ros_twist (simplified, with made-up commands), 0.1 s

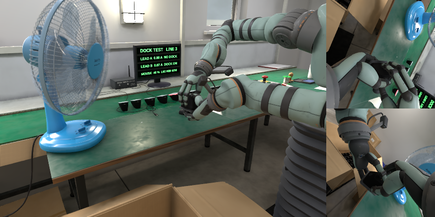R 385 -360 897, 25 5 -97, 95 17 25, 31, tips 13 17 104, 19 60 105, 4 61 105. L 385 -363 895, -19 -98 5, -29 11 95, 38, tips 13 -15 104, 17 -66 105, 3 -66 105. Camera 816 171 1118, -50 -80 -33, -85 53 -1

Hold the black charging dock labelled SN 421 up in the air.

right_twist: {linear: {x: 0.000, y: 0.000, z: 0.000}, angular: {x: 0.00, y: 0.00, z: 0.00}}
right_gripper: {position: 0.016}
right_thumb: {thumb_x: 0.000, thumb_y: 0.000, thumb_z: 0.000}
right_index: {index_x: 0.000, index_y: 0.000, index_z: 0.000}
right_middle: {middle_x: 0.000, middle_y: 0.000, middle_z: 0.000}
left_twist: {linear: {x: 0.000, y: 0.000, z: 0.000}, angular: {x: 0.00, y: 0.00, z: 0.00}}
left_gripper: {position: 0.024}
left_thumb: {thumb_x: 0.000, thumb_y: 0.000, thumb_z: 0.000}
left_index: {index_x: 0.000, index_y: 0.000, index_z: 0.000}
left_middle: {middle_x: 0.000, middle_y: 0.000, middle_z: 0.000}
